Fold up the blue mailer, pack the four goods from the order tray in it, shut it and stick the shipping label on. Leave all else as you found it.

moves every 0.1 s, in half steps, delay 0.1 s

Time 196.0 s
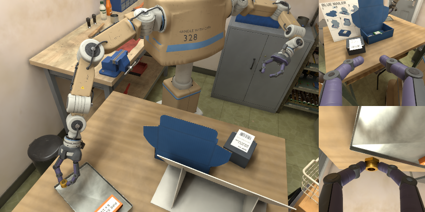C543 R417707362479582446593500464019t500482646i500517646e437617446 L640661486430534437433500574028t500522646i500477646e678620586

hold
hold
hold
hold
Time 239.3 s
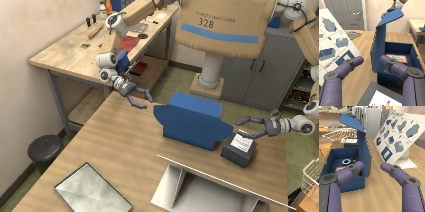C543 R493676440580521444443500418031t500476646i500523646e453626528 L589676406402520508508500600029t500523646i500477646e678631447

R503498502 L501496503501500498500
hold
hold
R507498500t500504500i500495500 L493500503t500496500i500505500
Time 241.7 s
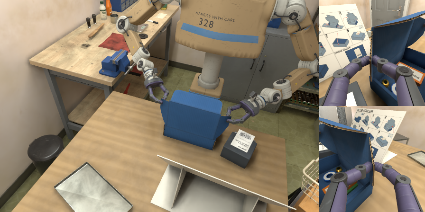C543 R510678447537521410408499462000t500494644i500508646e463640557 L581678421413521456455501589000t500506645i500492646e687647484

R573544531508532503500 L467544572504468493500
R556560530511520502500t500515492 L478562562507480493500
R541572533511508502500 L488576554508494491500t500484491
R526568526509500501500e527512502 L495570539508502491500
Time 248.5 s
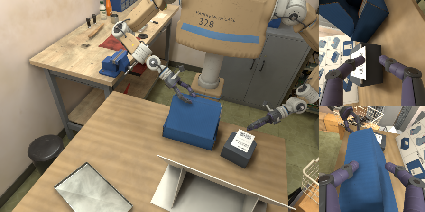C543 R543675449575547454458481412049t500467646i500532647e459635528 L617705433413543476530585543024t500521646i500480646e703630478

R501534522480488513500
R501526522474484515500
R499524521473482516500
R496522514471484517500
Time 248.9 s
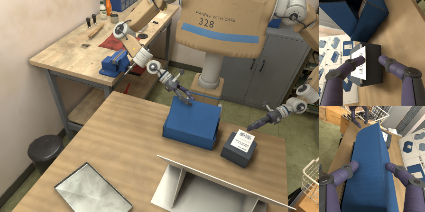C543 R544683454576547454470463412049t500467646i500533647e460637531 L617705433413543476530585543024t500521646i500480646e703630478

R497520512471484517500
R497520512472482518500t500501500
R495522511472482518500i500498500
R494522510471482517500
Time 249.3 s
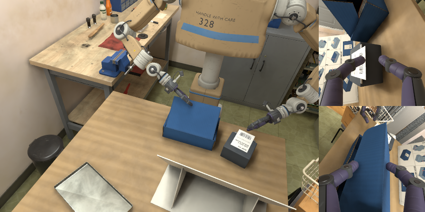C543 R544688456575547454487442420050t500467646i500534647e461638532 L617705433413543476530585543024t500521646i500480646e703630478

R494522510471484517500
R495522508473484516500i500497499
R496516507480488513500i500496499
R497510505488492509500
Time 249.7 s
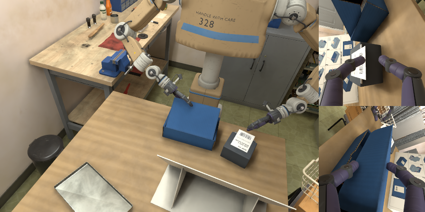C543 R543692458576546454502428431051t500467646i500534647e461638533 L617705433413543476530585543024t500521646i500480646e703630478

Ri500495499
Rt500501499
R498498503499500502500
Ri500494499
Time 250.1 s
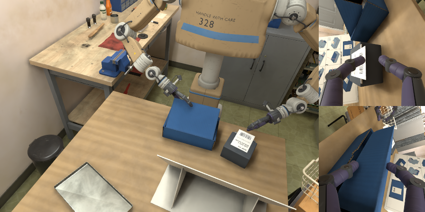C543 R543694458575547454507424435050t500467646i500534646e461638533 L617705433413543476530585543024t500521646i500480646e703630478

Rt500503499i500495499
R499500502t500507499i500490498
R499502502504502498500t500511498i500484497
R497506501508504495500t500511498i500482496
R497512501512506491500i500485497
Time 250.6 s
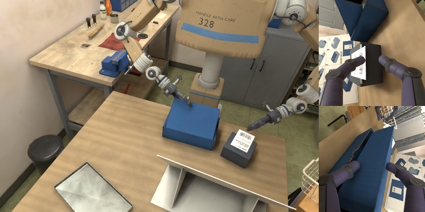C543 R543694458575547454507424435046t500471645i500532646e461639533 L617705433413543476530585543024t500521646i500480646e703630478

R500516500519510488500t500505500i500490499e505504492
R501514498523514486500t500502501i500496500
R501510498526516485500t500500501i500500501
R504508500528516485500t500499500i500501500
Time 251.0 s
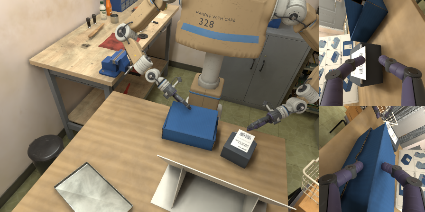C543 R543697457576547454496433426033t500476645i500525646e463640532 L617705433413543476530585543024t500521646i500480646e703630478

R505506503528518485500t500498500i500502500
R507506507530520481500t500497500
R509504508533520481500t500493501i500505501
R510506511534520479500t500493501i500506501
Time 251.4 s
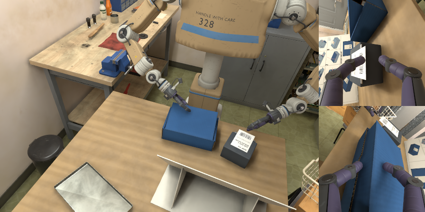C543 R544699458576547454479452415037t500474645i500528646e464642533 L617705433413543476530585543024t500521646i500480646e703630478

R510504511527516484500
R506502506515510491500i500503500
hold
hold
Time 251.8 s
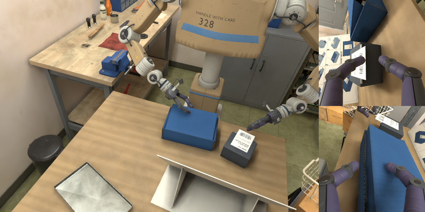C543 R545700459576547455465471411049t500468646i500533647e466643535 L617705433413543476530585543024t500521646i500480646e703630478

R499498502i500500501
hold
Ri500499501
hold
Ri500498500
hold
R503500502504502498500 L502498501
R507504504508504495500i500497500
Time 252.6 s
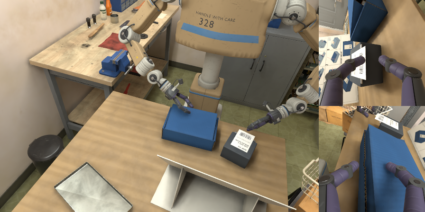C543 R545700459576547454464472411050t500468646i500534647e466643535 L617705433413543476530585543024t500521646i500480646e703630478

R507510507515508491500
R508516510519510488500i500497499
R508518510514508492500i500496499
R505516508508504495500
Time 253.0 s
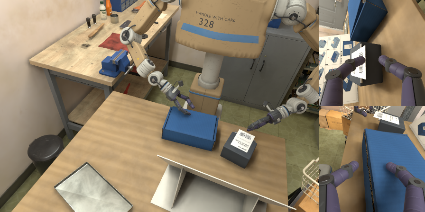C543 R547703460576547455457484411050t500468646i500534647e468645535 L617705432413543476530585543024t500521646i500480646e703630478

R503512507i500496499
R501506506503502499500i500496499
R500504504
Ri500496500
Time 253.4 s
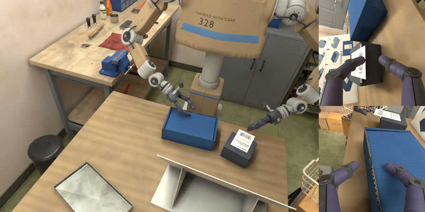C543 R547705460576547455455487412049t500468646i500533646e469646536 L617705433413543476530585543024t500521646i500480646e703630478

hold
hold
R496488502t500505500i500494500 L494498494t500498500i500502500
R489472498504500500500i500495500 L490498486497500501500t500495498i500507498
R472456485506500501500t500505500i500495500 L481498477496500502500t500498499i500503499
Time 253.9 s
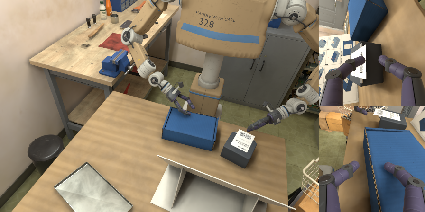C543 R547704461576547455455487412046t500468646i500530646e469646536 L616705432413543476530585543024t500520646i500480646e702630477

R450450474508500505500t500505500i500495500 L477498469496500502500t500501500i500499500
R429456463512498507500t500505500 L478498475t500502501i500497501
R415464454515498507500t500505500i500495500 L484498481
R412468452516500508500t500505500i500495500 L490498489
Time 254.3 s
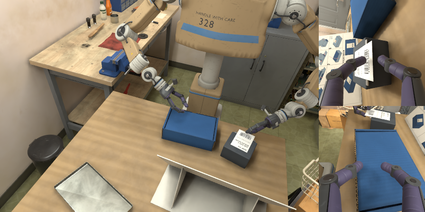C543 R535695454574554459455492411032t500476646i500524646e463640532 L612705425412541475529586541021t500519646i500482646e699633475

R419472457515500507500t500505500
R436476467512500507500t500505500i500495500 L501496503
R459482479508500505500t500505500i500496500 L501496503499500502500
R482490491t500505500i500495500
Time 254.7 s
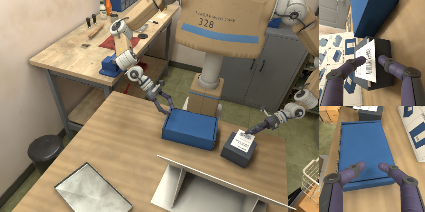C543 R520690446571560464455499411022t500481646i500520646e458631523 L611705424413541475529586541021t500519646i500481646e698634474

Rt500505500i500495500
R499498502t500505500i500495500
Rt500505500i500495500
Rt500505500i500495500
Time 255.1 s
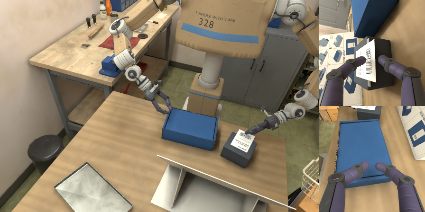C543 R518689445570562465455500411010t500487646i500514646e458630521 L611705424412541475528587541021t500519646i500481646e698634474

Rt500505500i500495500
Rt500505500i500495500 Lt500495500i500504500
Ri500495500
Ri500498499 Li500504500
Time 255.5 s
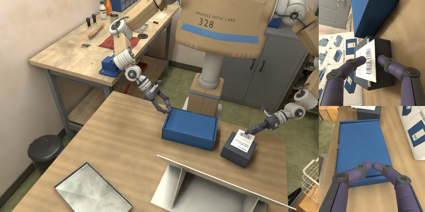C543 R518689444570562465455500411000t500494646i500509647e458630521 L611705424412541475528587541018t500517646i500483646e698634474

Rt500506497i500491496 Lt500495500i500504500
Rt500505498i500494498 Li500504500
Ri500494498 Lt500496500i500504500
Lt500495500i500504500
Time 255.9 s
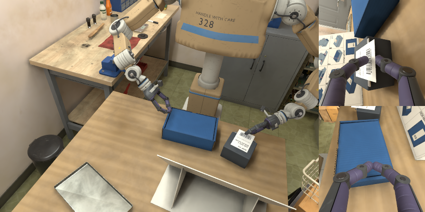C543 R518689444570562465455500411000t500495646i500508647e458630521 L611705424412541475528587541007t500511646i500487646e698634474

Li500504500
Lt500495500i500504500
Rt500503498i500495498 Li500505500
Lt500497499i500505498
